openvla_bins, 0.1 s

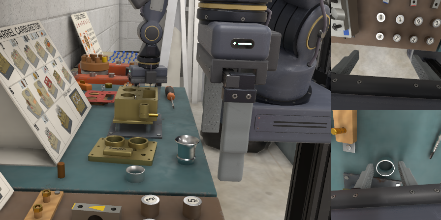R -59 -17 1143, -5 95 30, 96 -3 28, 51. L 55 32 377, -4 95 30, -3 -30 95, 110. Base. Camera 1128, 5 -95 -30

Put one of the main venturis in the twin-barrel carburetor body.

128 128 128 128 128 128 25 128 128 128 128 128 128 255 128 128 128
